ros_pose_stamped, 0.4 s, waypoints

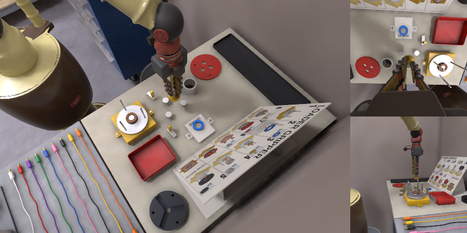R 638 137 154, 0 -1 -100, -38 -92 1, 12. Base. Camera 851 -189 784, -23 35 -91, 89 45 -5
pose: {position: {x: 0.6381, y: 0.1368, z: 0.1535}, orientation: {x: 0.981, y: -0.196, z: 0.001, w: 0.005}}
gripper: {position: 0.0120}
base: {forward: 0.0000, left: 0.0000, turn_left: 0.000}

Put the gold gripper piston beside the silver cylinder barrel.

pose: {position: {x: 0.7166, y: 0.2227, z: 0.0968}, orientation: {x: 0.976, y: -0.217, z: 0.006, w: 0.000}}
gripper: {position: 0.0004}
base: {forward: 0.0000, left: 0.0001, turn_left: 0.000}
